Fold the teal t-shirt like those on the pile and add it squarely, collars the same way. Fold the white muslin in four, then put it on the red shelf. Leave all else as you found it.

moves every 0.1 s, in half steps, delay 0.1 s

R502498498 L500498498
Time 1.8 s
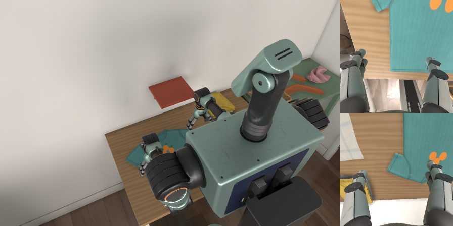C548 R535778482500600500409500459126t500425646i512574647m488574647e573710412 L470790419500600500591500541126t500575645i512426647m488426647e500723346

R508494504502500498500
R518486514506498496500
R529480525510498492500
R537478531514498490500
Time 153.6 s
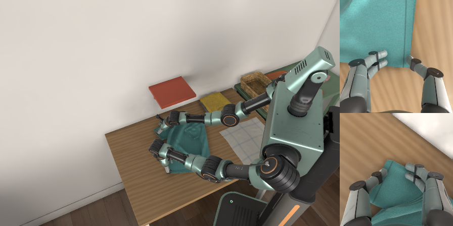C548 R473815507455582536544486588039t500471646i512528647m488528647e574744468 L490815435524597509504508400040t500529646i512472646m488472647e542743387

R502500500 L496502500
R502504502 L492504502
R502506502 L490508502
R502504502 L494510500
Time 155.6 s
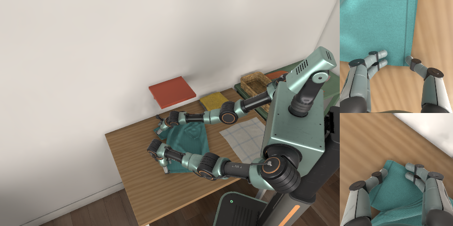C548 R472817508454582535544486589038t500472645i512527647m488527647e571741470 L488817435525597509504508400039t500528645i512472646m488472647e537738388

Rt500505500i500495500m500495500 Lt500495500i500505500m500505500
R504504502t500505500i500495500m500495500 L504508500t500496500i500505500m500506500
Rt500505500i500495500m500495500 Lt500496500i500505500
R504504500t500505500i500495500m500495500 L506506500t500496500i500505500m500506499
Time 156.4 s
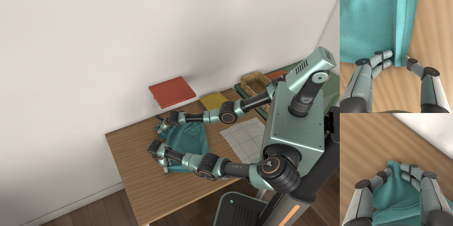C548 R472817508455582536545486588018t500483645i512516647m488519647e571740470 L487817435524597509504508400020t500520645i512484647m488482646e537738388

Rt500504500i500495500 L506508498t500495500i500505500m500505500
R502506496t500505500i500495500m500493499 Lt500495500i500505500m500506500
Ri500495500m500493499 Lt500496500i500505500
Rt500505500i500495500m500493499 Lt500496500i500505500m500506500
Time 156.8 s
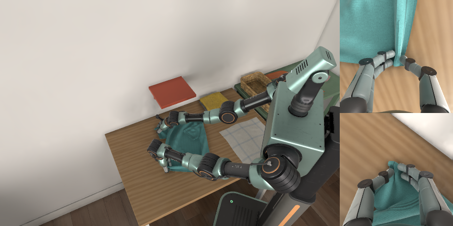C548 R472817509455582536545485588009t500487645i512510647m488517647e571740470 L487817436524597509504509400011t500515645i512489647m488485647e537738388

Rt500505500i500494500 Lt500495500i500505500m500500499
Rt500505500i500494500m500493499 Li500505500
Rt500505500i500494500 L504510494t500495500i500505500m500499500
Rt500505500m500493499 Lt500495500i500506499
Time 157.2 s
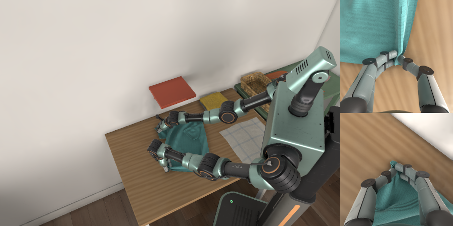C548 R472817509455581536545485588000t500493646i512504647m488516647e571740470 L487817436524597510504509400003t500511645i512494647m488486646e537739388

Rt500505500m500493499 Lt500495500i500505499m500499500
Rt500505499 Lt500498499i500504498m500501500
Rm500493499 Lt500494497i500507497m500505499
Rm500493499 Lt500492496i500510496m500508498
R504506496m500493499 L504508498t500487494i500512495m500510497
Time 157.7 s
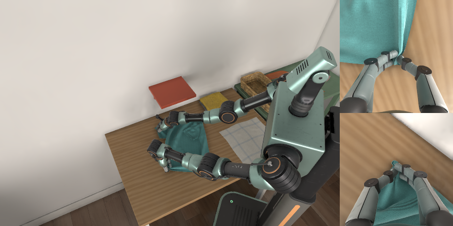C548 R472817509455581536544485588000t500496647i512504648m488514647e571740470 L487817436524597509504509400002t500509646i512495648m488485646e537738388

R504506494m500493499 L504506496t500487494i500513494m500510497
Rm500492499 L504504496t500487494
R504504492
Rm500492499
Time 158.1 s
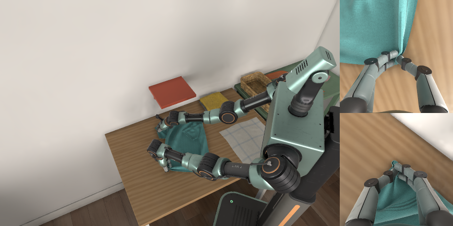C548 R472816509455581536544485588000t500496646i512504648m488511648e571741470 L487817436524597509504509400000t500508645i512495648m488489646e537738388

Rm500492499
Rm500492499
R504506496i500495498m500495498
Rt500508496i500492496m500492496 L504504496
Rt500513494i500489495m500489495
R504504496500500502500t500516492i500487493m500486494 L504502496
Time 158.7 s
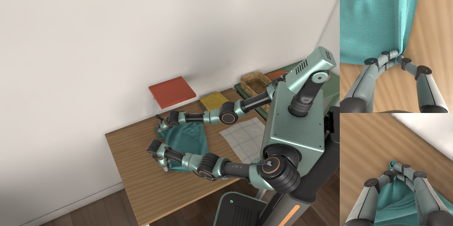C548 R472816508455581536544485588000t500496646i512503648m488508648e572741470 L487817436524597509504509400000t500508645i512495648m488489646e537738388

R506500494502498504500 L504500496500500498500
R506494494502494508500 L504496496500498494500
R508486496504492512500 L506490496500498492500
R512476500508492516500 L508484496502496492500
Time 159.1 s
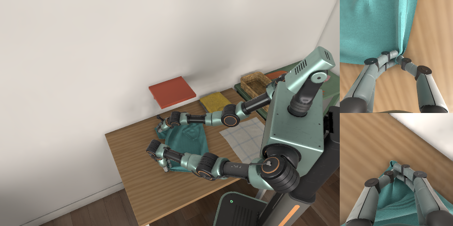C548 R473816508450579536543486589000t500497646i512502647m488507648e575745468 L487817435527596510505509401000t500508645i512495648m488489646e536738388

R516470498510492518500t500510495i500491496m500490496 L510480498504496492500t500491496i500510496m500504499
R522468499510490518500t500507497i500494497m500493497 L514478498504494490500t500495498i500508497m500499500
R528468499509490520500 L516476498504494488500
R532470501508490518500t500509496i500492496m500492496 L520478497504494486500
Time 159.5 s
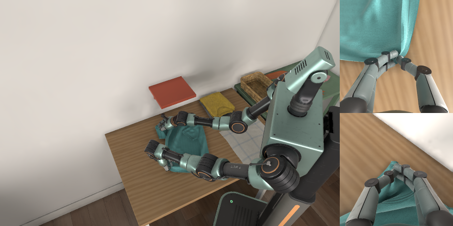C548 R476810508438570537538486591000t500497646i512502647m488507648e586754464 L489813436533593513510511401000t500507645i512495648m488491645e536738387

R538472501508490516500t500510495i500491496m500491496 L522480499504494486500
R540472503508492514500t500509496i500492497m500492497 L524482499504494488500m500501500
R542478501506494510500t500510495i500491496m500491496 L524484499504496488500
R532482501504496508500t500511494i500490495m500490495 L520488499502496490500
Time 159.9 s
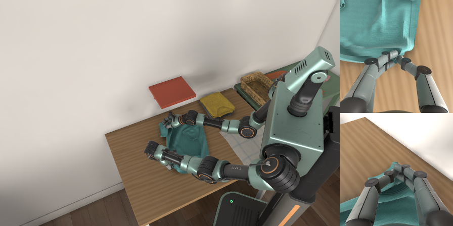C548 R484804508429560536534485593000t500497646i512503648m488507648e599761461 L494809436541589518515513402000t500508645i512495648m488490645e537740385

R524488501502496506500t500507497i500493497m500493497 L516492498502498494500
R516494500 L510494500502498496500
hold
R502498498 L502498498
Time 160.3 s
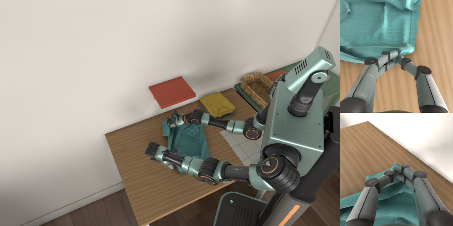C548 R488802508426557535532485593000t500497646i512503648m488507648e606764460 L496808436545587520517513402000t500508645i512495648m488491645e538742384

hold
hold
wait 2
R510490502502498502500 L506494500500500498500
R520484503502496504500 L512490502502498496500
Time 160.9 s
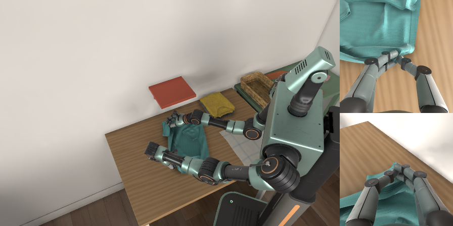C548 R488802508426557535532485593000t500497646i512503648m488507648e606764460 L496808436545587520517513402000t500508645i512495648m488491645e538742384

R532486503502496504500 L518488502502498494500
R540486501502498504500 L526490501502496492500
R546488501502496504500 L528490499504496490500
R550490501 L530492499504496490500
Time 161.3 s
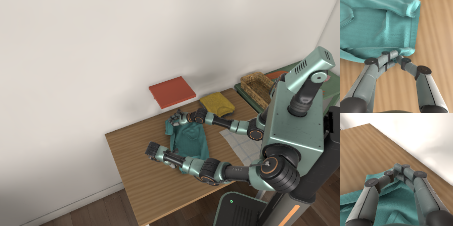C548 R494799509424555534531484594000t500497646i512503648m488507648e613765460 L500806436548585522520514403000t500508645i512495648m488491645e540744384

R554492501500498502500 L532496499504494488500
R554494499498498500500 L534496501504494488500
R554498499498498498500 L532498499504496488500
R554500501498498498500 L532500501504496488500
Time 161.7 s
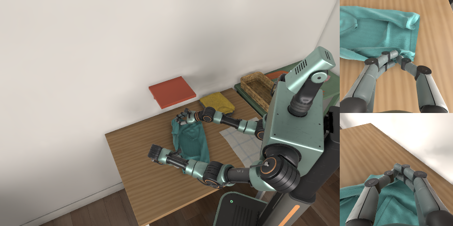C548 R505797509422554532529485595000t500497646i512503648m488506647e624767460 L506805436554580526525515404000t500508645i512495648m488491645e544747382

R554504501496498496500 L532504499504494488500
R552506501496500494500 L532504499504494488500
R552508499496500492500 L532506499504494488500
R552512501494502490500 L530508499504494486500
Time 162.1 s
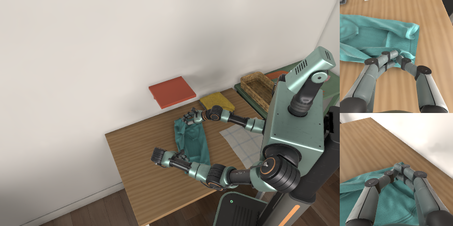C548 R516798510424557530527486595000t500497646i512503648m488506647e635767463 L513806437559574531530515406000t500508645i512495648m488491645e547750381

R546514501492502488500 L526510499504494488500
R538514501492502488500 L522510499502496490500
R530514501494502488500 L518510498502496490500
R520510499496502492500 L514506498502496492500
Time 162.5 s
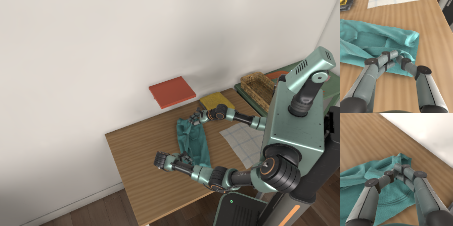C548 R526802510429565528527489596000t500497646i512503648m488506647e642766466 L519808437564568535535515407000t500508645i512495648m488491645e550753379

R510504498498502496500 L508502498
hold
hold
hold
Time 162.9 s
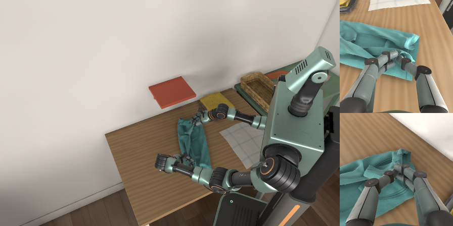C548 R528803510432568527528490595000t500497646i512503648m488506647e643766466 L520809437566565537537515408000t500508645i512495648m488491645e550753378

hold
hold
R500500498
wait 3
L498494498
L492488496
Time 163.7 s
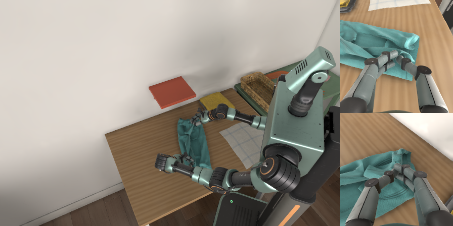C548 R528804510432568527528489595000t500497646i512503648m488506647e643766466 L520809437566565537537515408000t500508645i512495648m488491645e550753378

L486480496
L482476496
L476474495
L472476495
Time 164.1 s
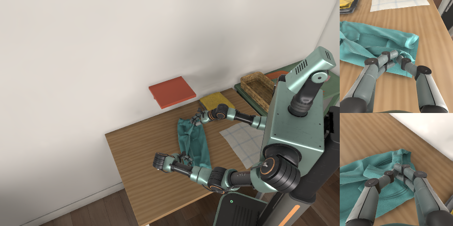C548 R528804510432568527528490595000t500497646i512503648m488506647e643766466 L517805437566566537537515408000t500508645i512495648m488491645e548752378

L468478495
L466482493
L466484493
L472488495
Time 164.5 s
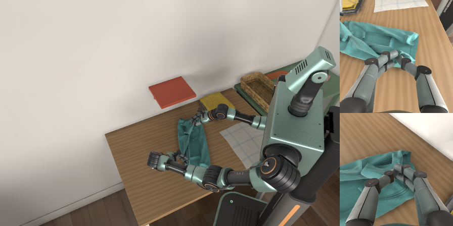C548 R528804510432568527528490595000t500497646i512503648m488506647e643766466 L510801436566565537537514408000t500508645i512495648m488491645e541748378

L478492495
L484494496
hold
hold
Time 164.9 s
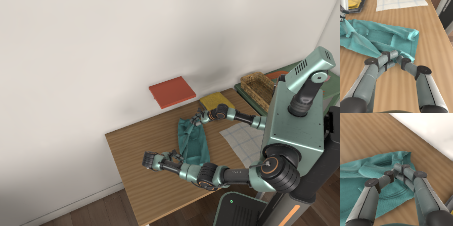C548 R528804510432568527528490595000t500497646i512503648m488506647e643766466 L505800435566565537537515408000t500508645i512495648m488490645e535743379

L502498498
hold
hold
R502500498500500498500 L500502498
R504500498498500496500 L498508498502498502500
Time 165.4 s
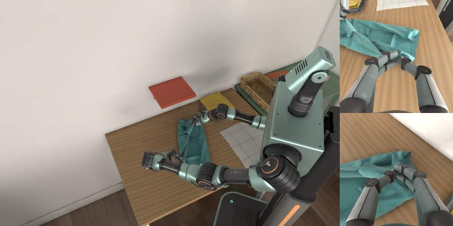C548 R528804510432568527528489595000t500497646i512503648m488506647e643766466 L505800435566565537537515408000t500508645i512495648m488490645e535743379

R508502498496502494500 L496514498502494502500
R510504500496502492500 L496518498502490502500
R512508500494502488500 L500522500502488500500
R516510498492504484500 L506524500502488498500
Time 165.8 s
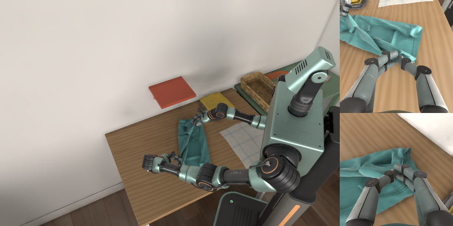C548 R530805510436573526528490595000t500497646i512503648m488506647e642766467 L503803435563566541541516410000t500508645i512495648m488490645e535743378

R516512498490506482500 L516520498502490494500
R512512498490506484500 L524512499502492490500
R510512500492504486500 L528508501502494488500
R508510500494502486500 L530506501502498488500
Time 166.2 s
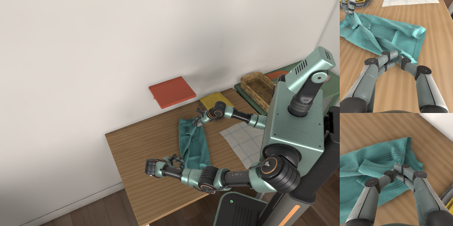C548 R533808510447581523531493595000t500497646i512502648m488506647e639766468 L507807436564561546548515414000t500508645i512496648m488491645e537746376

R506508500496502488500 L530502501502500488500
R504506498496502492500 L526502501502500488500
R504504498496502494500 L520502499502502490500
L514500498500504492500
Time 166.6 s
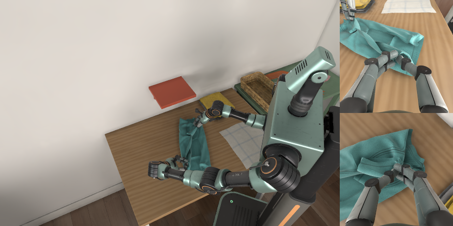C548 R534811510454586521532494595000t500497646i512502648m488506647e636766469 L512809436569555547550512414000t500508645i512496648m488491645e539747375

R502500500
hold
hold
hold
R498496500t500504497i500496497m500497498 Lt500497498i500505497m500499500
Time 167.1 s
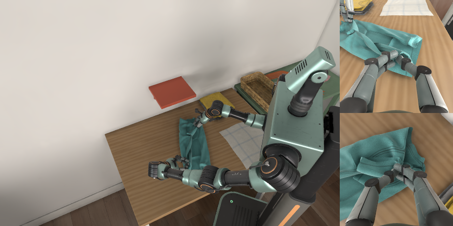C548 R534811510454587521532494594000t500497646i512502648m488506647e635766470 L513809436571553546549510413000t500508645i512496648m488491645e537745376

R494498502t500491500i500509500m500508500 Lt500508500i500493499m500491501
R490498502t500479500i500521500m500520500 Lt500520500i500479499m500482501
R492498502t500475500i500526500m500524500 Lt500523500i500476499m500480501
R494498500t500478500i500522500 Lt500518500i500479500
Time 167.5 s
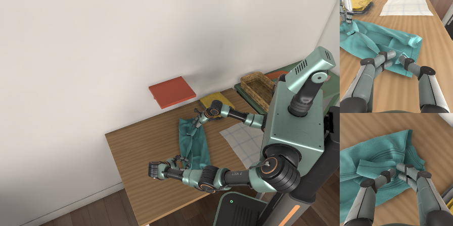C548 R532811511454587521532494595012t500485646i512513647m488516647e634767470 L513809436571553546549510413018t500518646i512486647m488480646e537745376

R496498500i500513499
hold
hold
hold
hold
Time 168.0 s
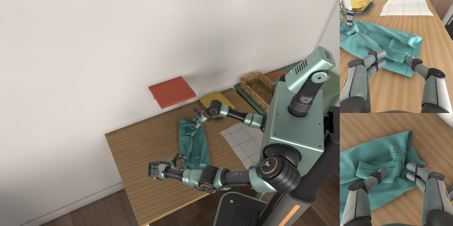C548 R532811511454587521532494595045t500468646i512530647m488531647e632767470 L513809436571553546549510413045t500532645i512470647m488469647e537745376

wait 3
R502486498500494500500t500506500i500495500m500495500 L500486498500494500500t500495500i500505500m500505500
R500474494502488500500 L498474496500490502500
R500468492504482500500i500495500m500494500 L498468492500484504500i500505500m500505500
R498466488504474500500i500499500m500498500 L496466492500478504500t500499500i500501500m500501500
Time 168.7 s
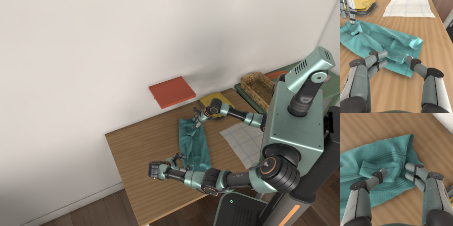C548 R531808510453586519527493596037t500473646i512527647m488527647e633766471 L513805436568554550553511416038t500528645i512474647m488473647e540749375

R494466484504470502500t500507498i500495499m500495499 L494466494500474504500t500495499i500504499m500504499
R490466482504466502500t500501500i500498500m500499500 L490468496500472504500t500498500i500502500m500502500
R487470480504464502500m500499500 L488472496500472504500t500493498i500505499m500505499
R485472478504464502500 L486474498502472504500t500501500i500499500m500499500
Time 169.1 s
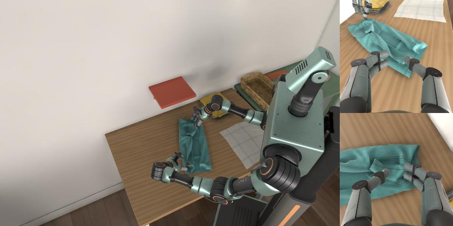C548 R530801507449585511504490599029t500477645i512523646m488524646e633766474 L510799435555557561568512428031t500525645i512477646m488476646e550757368

R483478474506466502500 L484478498502472504500t500501501i500499501m500500501
R483480472506466502500 L482480498500470504500i500498501m500499501
R479482469504464500500 L482484500500470504500
R479484469504464500500 L482486502500470504500
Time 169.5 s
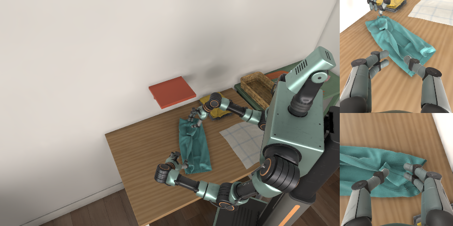C548 R525796501447585500478486597031t500475646i512524646m488524647e630766475 L506794435539558572581515444032t500525646i512476647m488476647e556761363

R477486469504466502500 L480488503500472504500
R475486467504464502500 L476490503500472506500
R473488465506466502500 L476492503500472506500
R473490463506466502500 L476492503500470504500
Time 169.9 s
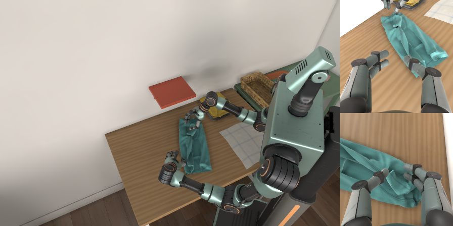C548 R520794494447584489454483587031t500475646i512524646m488524647e624766474 L501793436521559578591518462032t500525646i512476647m488476647e562763361

R473492461504464502500 L476494503500470504500
R471492461504466500500 L476494505500472506500
R469494461506466500500 L474498507500472506500
R467496459506464502500 L472498507500470506500
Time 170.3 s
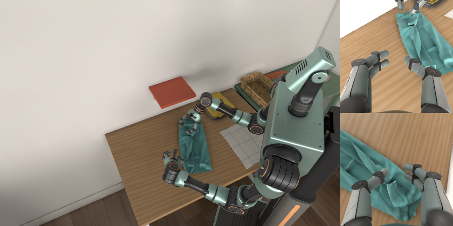C548 R513792485451584479433479572031t500475646i512524646m488524647e615765470 L495792437502560580596521482032t500525646i512476647m488476647e566764360

R467498459504466502500 L472500507498470504500
R467496457504466502500 L472500507498472504500
R467498459504468502500 L472502507500472506500
R471500463504472500500 L476502507500476506500
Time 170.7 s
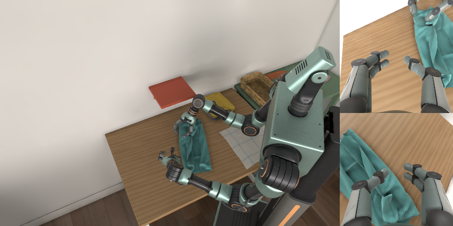C548 R506792476456585470417476551031t500475646i512524646m488524647e604763466 L487792439483561578597524503032t500525646i512476647m488476647e570765363

R479500471504478500500 L482502506500482504500
R485498478502484502500 L488500504500486502500
R492498488 L494500502
hold
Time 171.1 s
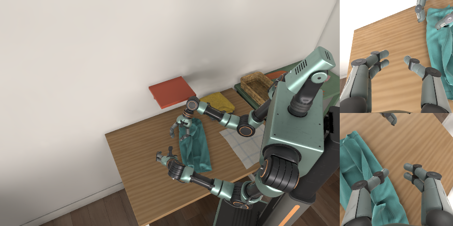C548 R501793471461585465411475538031t500475646i512524646m488524647e597760463 L483793440472560575595526515032t500525646i512476647m488476647e573765366

hold
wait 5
R502498500 B500501498
B501505491
R502498500 B502511481
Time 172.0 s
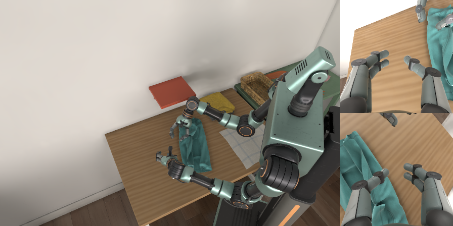C548 R501793471461585465411474538031t500475646i512524646m488524647e597760463 L483793440472560575595526515032t500525646i512476647m488476647e573765366

B504517471
B505522462
B507527453
B508532444
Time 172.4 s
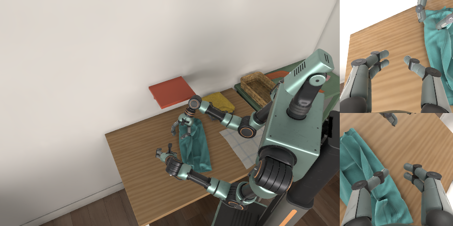C548 R504793475458585468415474545031t500475646i512524646m488524647e598760459 L483793446478560577596526507032t500525646i512476647m488476647e567765365

B509536437
B510539432
B511541427
B512544421
